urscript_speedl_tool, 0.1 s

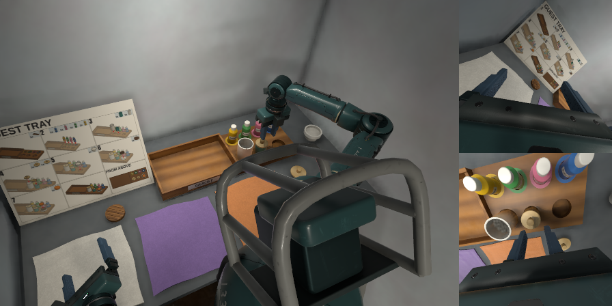R 205 777 797, -1 100 0, 88 0 48, 36. L -284 743 294, -52 23 82, 64 -53 55, 110. Base. Camera 903, 6 74 67, 100 -8 0

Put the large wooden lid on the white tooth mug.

speedl(in_tool([-0.144, 0.094, 0.015, 0.00, -0.03, 0.25]), a=5) # right
rq_move(173) # right
speedl(in_tool([0.000, 0.000, 0.000, 0.00, 0.00, 0.00]), a=5) # left
rq_move(0) # left
set_base([0.000, 0.000, 0.00])
